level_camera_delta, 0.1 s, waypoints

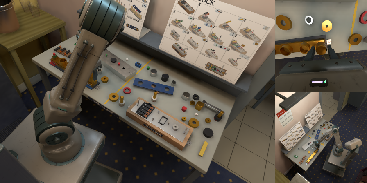R -166 678 688, 0 100 0, 81 -1 -59, 44. Base. Camera 745, 8 75 66, 99 -11 0

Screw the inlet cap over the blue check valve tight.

R500501500500414500500 B500500500
